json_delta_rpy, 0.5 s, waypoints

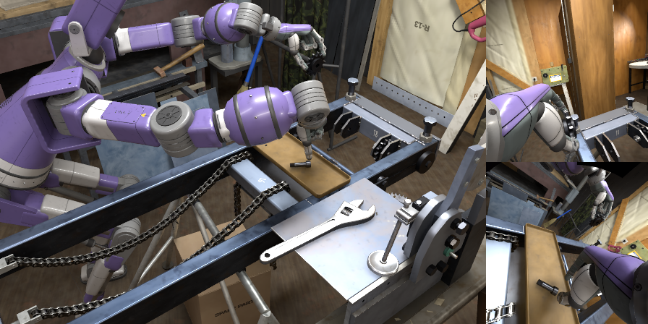R 678 -339 861, 13 -3 -99, 27 96 1, 15, tips 15 26 124, 15 68 126, 6 43 74, -10 40 66. L 770 -40 953, 47 -31 -83, -85 -39 -34, 35, tips 14 -12 124, 15 -79 125, 6 -45 63, -10 -43 56. Base. Camera 372 -1251 1555, 12 78 -61, 99 -16 -1

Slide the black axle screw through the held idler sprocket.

{"right": {"position": {"x": 0.5, "y": -0.1, "z": -1.5}, "rotation": {"roll": -0.4, "pitch": 0.0, "yaw": 2.3}, "thumb": {"thumb_x": -0.3, "thumb_y": -0.1, "thumb_z": 0.6}, "index": {"index_x": -0.3, "index_y": 0.2, "index_z": 0.0}, "middle": {"middle_x": -0.3, "middle_y": 0.2, "middle_z": -0.5}, "ring": {"ring_x": 0.0, "ring_y": 0.2, "ring_z": -0.7}}, "left": {"position": {"x": -0.7, "y": 0.1, "z": 0.8}, "grip": 0.21, "thumb": {"thumb_x": 4.0, "thumb_y": -20.0, "thumb_z": -3.0}, "index": {"index_x": 2.1, "index_y": 18.2, "index_z": -2.8}, "middle": {"middle_x": 0.0, "middle_y": -0.1, "middle_z": 0.0}, "ring": {"ring_x": 0.0, "ring_y": -0.1, "ring_z": 0.0}}}
